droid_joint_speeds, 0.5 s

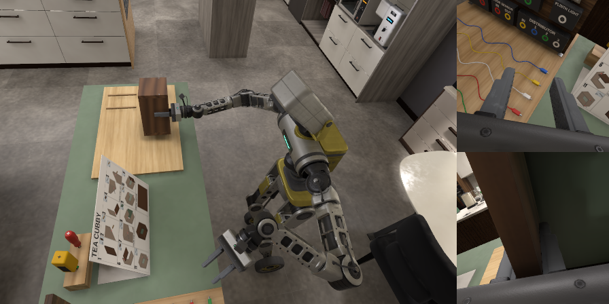R joints 31 54 -36 85 -39 -15 -70, 648 -385 1043, 100 2 0, 2 -98 -20, 16. L joints 50 84 -28 119 -131 78 55, 484 457 1200, 77 36 -53, 43 -90 0, 42. Torso joints 463. Base. Camera 558 673 2019, -19 -61 -77, -98 17 11

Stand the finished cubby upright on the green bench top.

[0.09, 0.17, 0.07, -0.10, 0.38, 0.20, 0.27, 1.00, 0.00, 0.00, 0.00, 0.00, 0.00, 0.00, 0.00, 0.62, 0.000, 0.000, 0.000, 0.000]
